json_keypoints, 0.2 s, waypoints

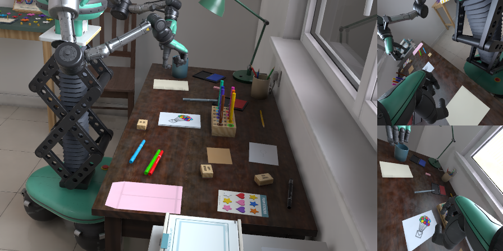R 433 -196 220, 0 -1 -100, 74 67 -1, 14, tips 17 26 107, 17 68 108, 7 44 74, -10 40 66, -21 39 59. L 363 172 187, 8 4 -100, 20 98 6, 14, tips 17 -26 106, 17 -67 108, 6 -43 74, -10 -40 66, -22 -39 59. Base. Camera 538 -1815 780, -1 90 -44, 100 5 8
{"right": {"points": [433.3, -194.9, 340.2, 420.1, -207.6, 220.4, 445.6, -184.7, 220.1], "thumb": [17.2, 26.3, 106.7], "index": [17.4, 67.6, 108.1], "middle": [6.5, 43.5, 74.0], "ring": [-9.7, 40.4, 66.2], "little": [-21.4, 39.2, 59.1]}, "left": {"points": [353.1, 167.1, 306.2, 366.0, 188.5, 187.6, 359.2, 155.3, 185.7], "thumb": [17.4, -26.4, 106.4], "index": [17.2, -67.4, 108.0], "middle": [6.0, -43.5, 74.3], "ring": [-9.6, -40.3, 65.9], "little": [-21.5, -38.8, 59.2]}, "base": [0.0, 0.0, 0.000]}

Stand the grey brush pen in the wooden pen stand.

{"right": {"points": [451.3, -142.2, 326.9, 440.4, -155.8, 206.9, 462.5, -129.4, 206.9], "thumb": [17.2, 26.7, 106.7], "index": [17.5, 67.7, 108.0], "middle": [6.5, 44.0, 73.6], "ring": [-9.7, 40.7, 65.8], "little": [-21.2, 39.3, 58.7]}, "left": {"points": [348.2, 186.0, 316.3, 352.3, 204.3, 196.5, 346.2, 170.9, 196.0], "thumb": [17.4, -26.3, 106.4], "index": [17.0, -67.0, 108.1], "middle": [5.7, -43.5, 74.0], "ring": [-9.6, -40.3, 65.5], "little": [-21.4, -38.8, 59.2]}, "base": [0.0, 0.1, 0.000]}
